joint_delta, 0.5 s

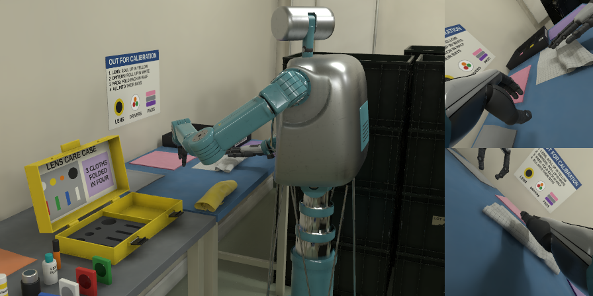R joints 39 50 -97 126 -34 -81 102, 371 -177 810, 40 0 -91, 91 -1 40, 30, tips 55 104 74, 27 144 97, 4 153 102. L joints 54 32 -63 92 64 -41 -11, 530 40 887, 13 -22 -97, -51 82 -26, 40, tips 15 -19 124, 21 -74 125, 4 -74 125. Torso joints 325. Base. Camera -378 1782 1462, 38 -89 -26, -92 -39 1

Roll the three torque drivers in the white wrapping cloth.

R495499501491511510502499t501500500i500500500m500499501 Lt500500500i500500500m500500500 B500500500
